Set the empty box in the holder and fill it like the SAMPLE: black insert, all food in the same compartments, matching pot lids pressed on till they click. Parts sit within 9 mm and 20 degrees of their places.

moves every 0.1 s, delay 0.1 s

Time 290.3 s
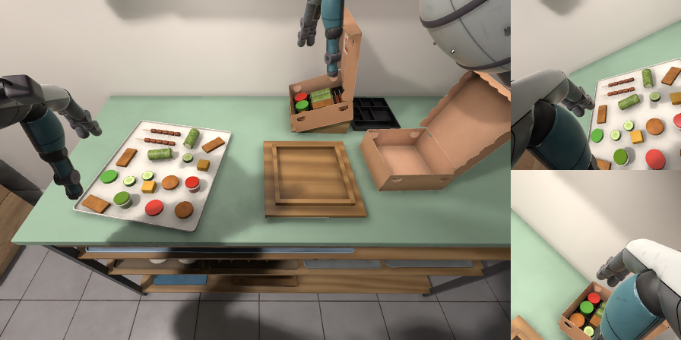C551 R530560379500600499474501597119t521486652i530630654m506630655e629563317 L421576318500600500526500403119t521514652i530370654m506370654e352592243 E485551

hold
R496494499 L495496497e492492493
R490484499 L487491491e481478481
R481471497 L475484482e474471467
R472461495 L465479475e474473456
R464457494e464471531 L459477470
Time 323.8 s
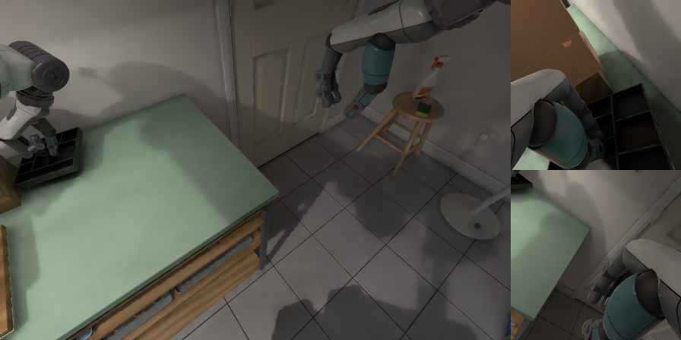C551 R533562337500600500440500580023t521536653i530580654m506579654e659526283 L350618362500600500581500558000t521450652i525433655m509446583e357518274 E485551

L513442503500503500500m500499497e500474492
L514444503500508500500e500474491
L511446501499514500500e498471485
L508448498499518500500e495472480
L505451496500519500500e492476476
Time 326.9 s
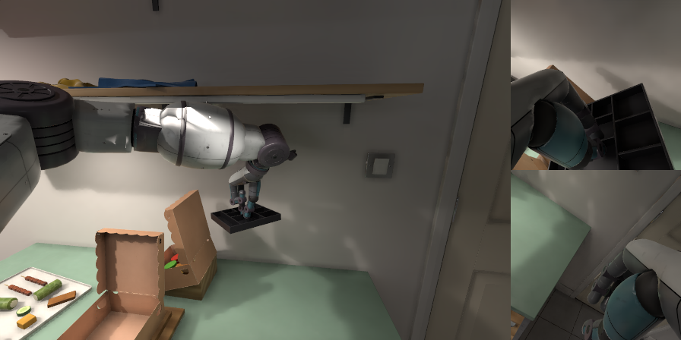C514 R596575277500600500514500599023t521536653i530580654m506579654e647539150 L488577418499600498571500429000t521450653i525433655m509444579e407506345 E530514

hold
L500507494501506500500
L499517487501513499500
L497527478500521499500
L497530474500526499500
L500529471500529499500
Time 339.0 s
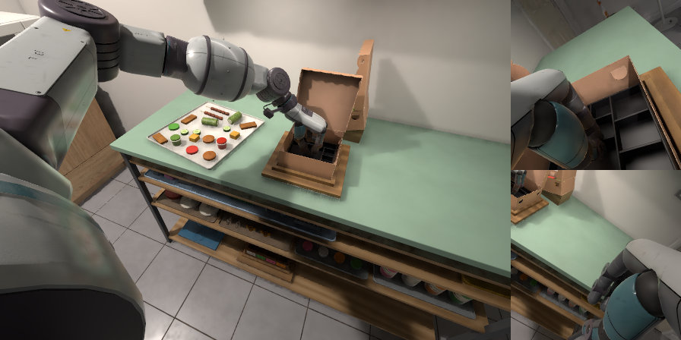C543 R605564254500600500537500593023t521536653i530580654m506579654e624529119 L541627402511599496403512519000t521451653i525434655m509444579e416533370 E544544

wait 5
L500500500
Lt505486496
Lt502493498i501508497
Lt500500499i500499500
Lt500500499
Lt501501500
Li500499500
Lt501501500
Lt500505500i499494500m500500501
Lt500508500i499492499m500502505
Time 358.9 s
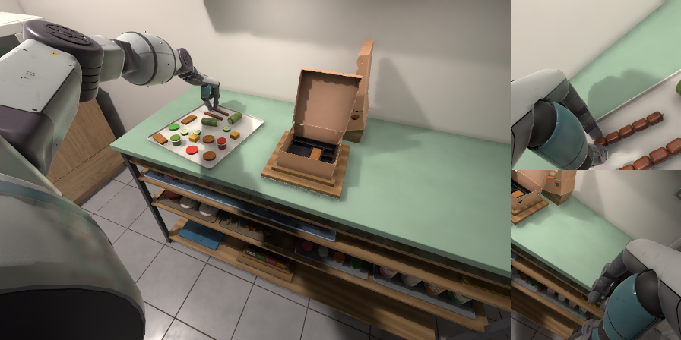C543 R605564254500600500537500593023t521536653i530580654m506579654e624529119 L445632492500600501445501417000t521456653i524428655m509446588e404542367 E544544

hold
Lm500500496
L499502499
L499492499m500500496
L502479497
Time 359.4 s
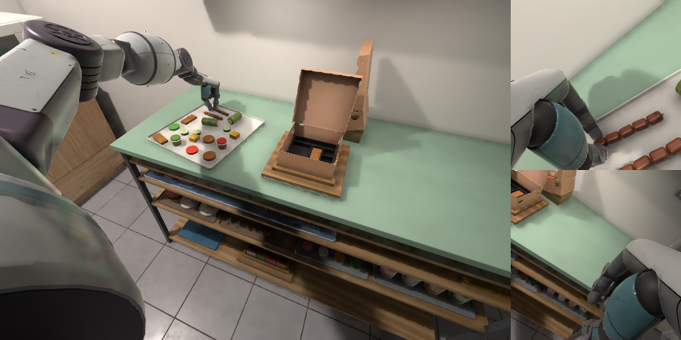C543 R605564254500600500537500593023t521536653i530580654m506579654e624529119 L445632491500600501444500417000t521456653i524428655m509446582e403541367 E544544

L510465490501500500500m500499498e478482490
L520458482503499500500e469478486
L530461473505499500500
L537468467506499500500
L540478463506498500500
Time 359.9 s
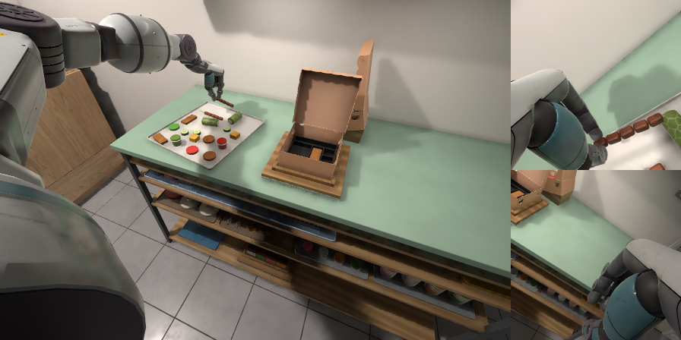C543 R605564254500600500537500593023t521536653i530580654m506579654e624529119 L456614482500600508446506416000t521456653i524428655m509445580e390531360 E544544

L541482461506498500500
L541486459506498500500e482501490
L540487458505498500500
L539488457505498501500
L540488457505498501500
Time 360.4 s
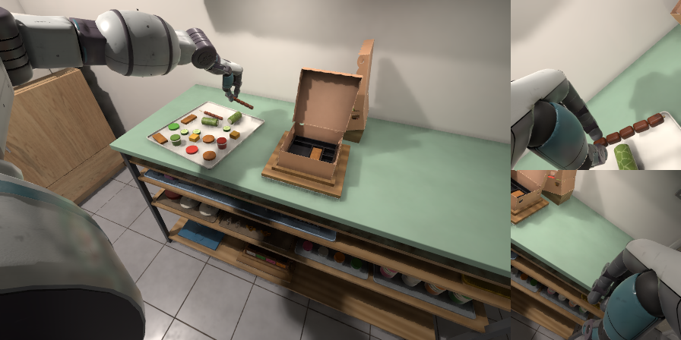C543 R605564254500600500537500593023t521536653i530580654m506579654e624529119 L477605461499598519449515416000t521456653i524429655m509445580e381530355 E544544

L540490456506498500500
L540491456506498500500
L539491456505499500500e506499504
L539491456505499501500
L539493456505498501500
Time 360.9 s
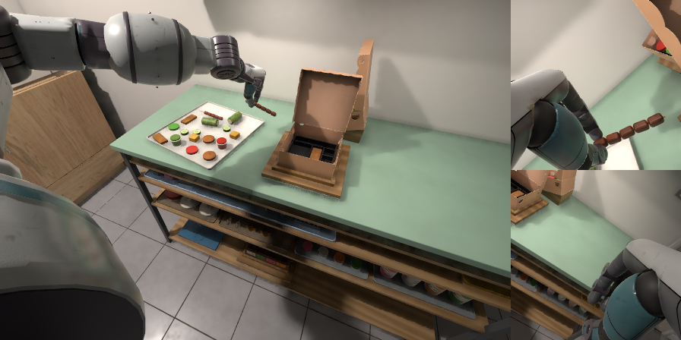C543 R605564254500600500537500593023t521536653i530580654m506579654e624529119 L498600440498596529451524416000t521456653i524429655m509445580e382529356 E544544

L541493457506497501500
L543494458506497501500
L544495460507497501500
L547497463507497501500e546483519
L549499467508497501500e556484520
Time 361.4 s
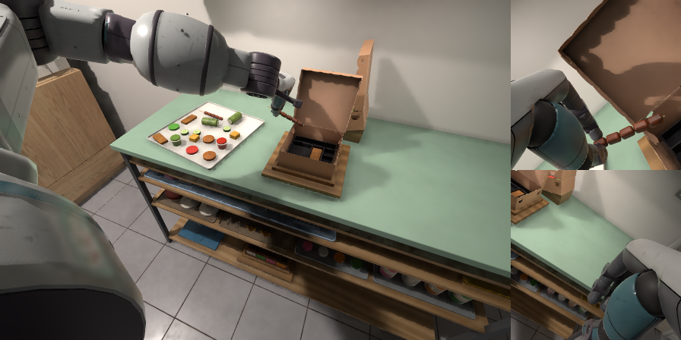C543 R605564254500600500537500593023t521536653i530580654m506579654e624528119 L520597419496591540455534417000t521456653i524429655m509445580e399521363 E544544

L550502475509496501500e565487520
L549504484509496501500
L539507494507496501500
L527507500506497501500
L513504502
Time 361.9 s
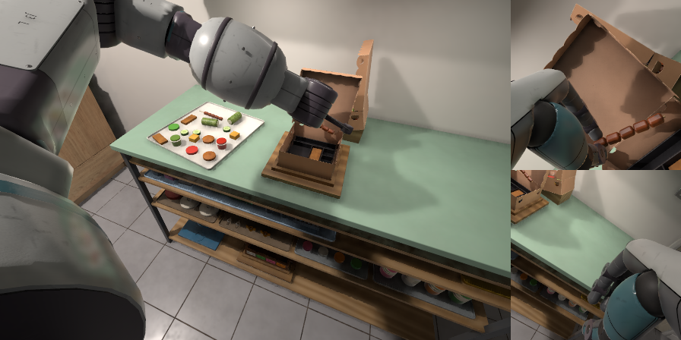C543 R605565254500600500537500593023t521536653i530580654m506579654e624529119 L541599413492585552460545420000t521456653i524429655m509445580e427517371 E544544

hold
L499499501
hold
hold
L501509502
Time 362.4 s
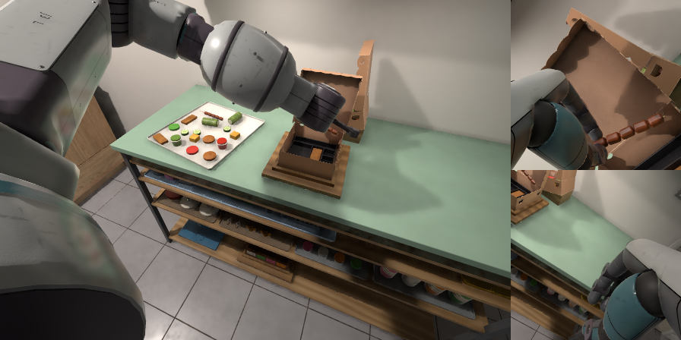C543 R605564254500600500537500593023t521536653i530580654m506579654e624529119 L542599413492585552460545420000t521456653i524429655m509445580e430517371 E544544

L501519503500501500500
L501531505
L502537506500501500500
L502536505
L501530503
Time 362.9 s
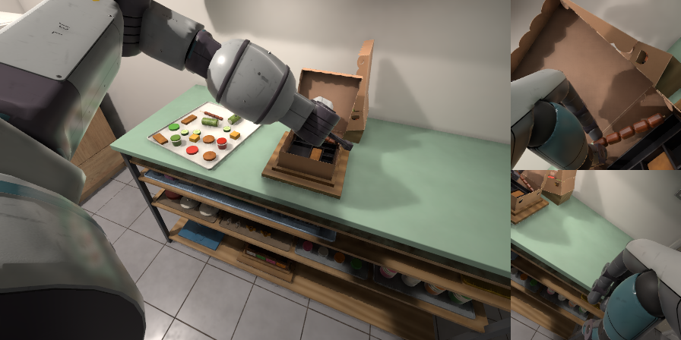C543 R605564254500600500537500593023t521536653i530580654m506579654e624529118 L543614415492585552459545421000t521456653i524429655m509445580e434523373 E544544

L500522501
L499515500t502495499i501505499m500499500
L499508498t500498500i500502500m500499500
Lt500501500i500500499m500501500
Li500500499m500501500
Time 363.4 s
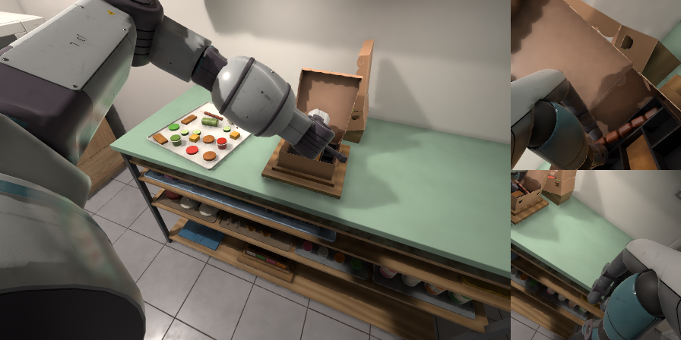C543 R605564254500600500537500593023t521536653i530580654m506579654e624529119 L542621415492585552459545421001t522457653i524428656m509445580e436526373 E544544

L500500499t500501500i500499500
Lt500501500i500499500
Lt500503500i500497500
hold
Lt500501500i499497500m500500503
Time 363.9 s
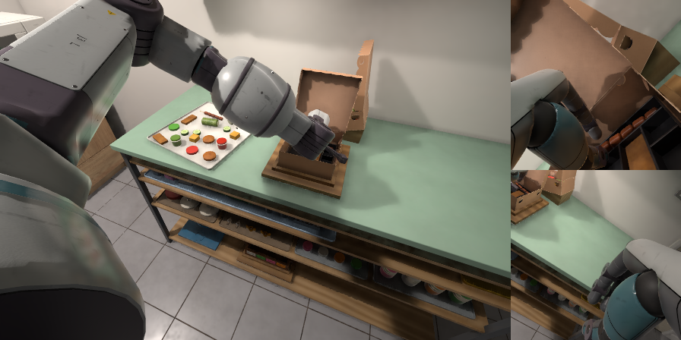C543 R605565254500600500537500593023t521536653i530580654m506579654e624529119 L542621415492585552459545421005t521460653i524425655m509446580e436526373 E544544

Lm500502505
L500500501t500496500i500503500m499500512
Lt500496499i501505499m499499509
L501500502t500499500i500502500m500498506
L501500502t500499500i500501500
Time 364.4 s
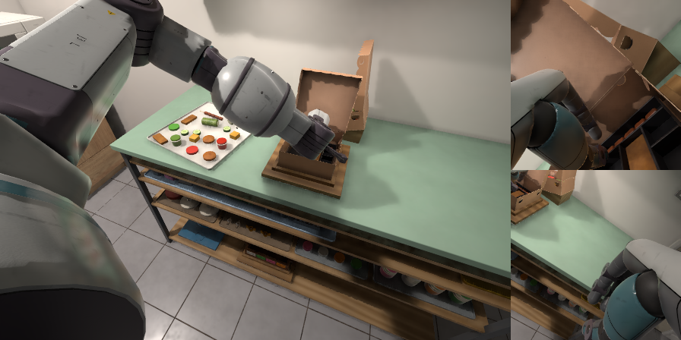C543 R605564254500600500537500593023t521536653i530580654m506579654e624529119 L543621415492585552459545421001t522457653i524427655m508446592e436526373 E544544

L501500502t500497499i500504499m500500499
Lt500501500i500501500m500500501
Lt500500501i500499500
Lt500501501
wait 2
L500488500
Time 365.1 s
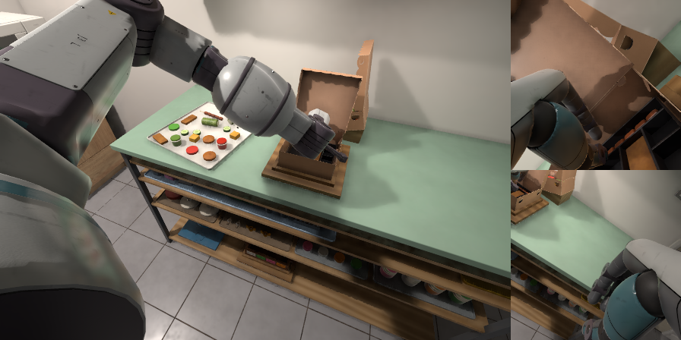C543 R605564254500600500537500593023t521536653i530580654m506579654e624529119 L543621416492585552459545421001t522457653i524427655m509445593e437526373 E544544

L499474499
L497458498499500500500
L491453496498501500500t500502500i500498500
L475462493494503500500t500505500i499495500
L458480491490504500500t500507500i499493500e436501487
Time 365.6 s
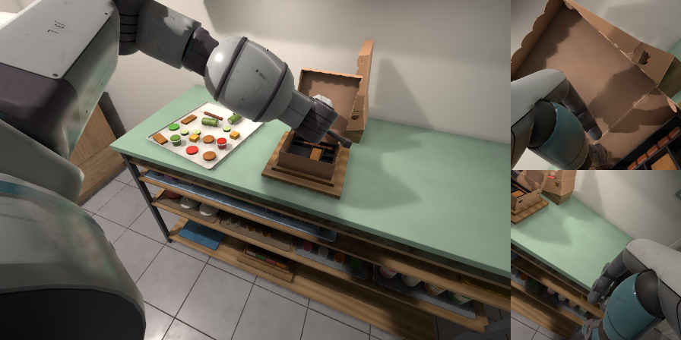C543 R605565254500600500537500593023t521536653i530580654m506579654e624529119 L540604415493586551458544421002t521458653i524426655m509445593e425518371 E544544

L447497500489504499500e427512483
L445506512490504499500
L446511522491504499500
L449509527492503499500
L450510529492503499500
